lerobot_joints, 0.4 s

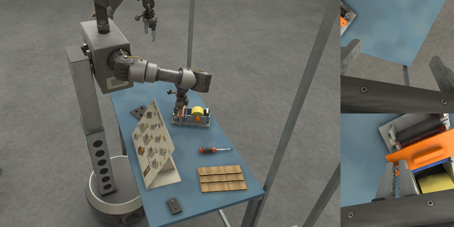R joints 80 30 -112 113 -69 -18 -147, 414 -208 945, -1 0 -100, 67 74 0, 8. L joints 135 24 -96 130 -71 39 -159, 361 140 1333, 0 0 -100, 0 100 0, 110. Torso joints 903. Base. Camera -248 -1452 2124, 33 69 -64, 91 -42 0
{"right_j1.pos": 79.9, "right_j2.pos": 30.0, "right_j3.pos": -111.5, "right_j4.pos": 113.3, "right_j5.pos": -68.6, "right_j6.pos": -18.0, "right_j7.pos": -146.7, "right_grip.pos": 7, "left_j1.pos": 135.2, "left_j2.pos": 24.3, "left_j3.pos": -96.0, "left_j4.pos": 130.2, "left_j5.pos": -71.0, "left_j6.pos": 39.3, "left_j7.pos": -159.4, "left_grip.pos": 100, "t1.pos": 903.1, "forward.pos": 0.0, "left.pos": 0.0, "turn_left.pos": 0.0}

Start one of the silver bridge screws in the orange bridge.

{"right_j1.pos": 79.5, "right_j2.pos": 29.9, "right_j3.pos": -111.7, "right_j4.pos": 113.2, "right_j5.pos": -68.5, "right_j6.pos": -18.8, "right_j7.pos": -146.6, "right_grip.pos": 0, "left_j1.pos": 135.2, "left_j2.pos": 24.4, "left_j3.pos": -96.0, "left_j4.pos": 130.3, "left_j5.pos": -71.0, "left_j6.pos": 39.3, "left_j7.pos": -159.4, "left_grip.pos": 100, "t1.pos": 903.2, "forward.pos": 0.0, "left.pos": 0.0, "turn_left.pos": 0.0}
